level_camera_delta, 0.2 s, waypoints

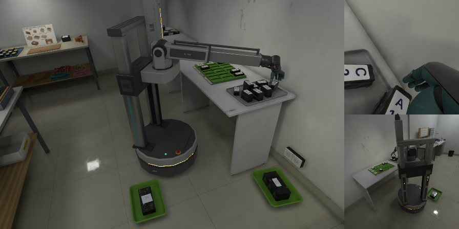R 740 781 1493, -1 100 0, 71 0 70, 93, tips 15 -12 121, 21 105 119, 4 107 122, -12 107 118, -28 103 97. Base. Camera 1587, -4 57 82, 100 8 0

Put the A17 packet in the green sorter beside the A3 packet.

R499514500500500500499t500500500i500500500m500500500r499500501l500500500
